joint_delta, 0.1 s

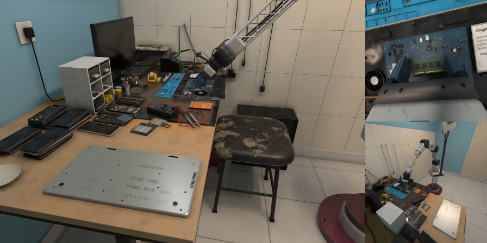R joints -36 21 41 75 -95 -7 -93, 830 626 38, 46 49 -74, 73 -68 0, 75. Camera -199 1407 453, 74 -49 -46, -55 -84 0

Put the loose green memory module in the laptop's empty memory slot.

R500501497502499500501506
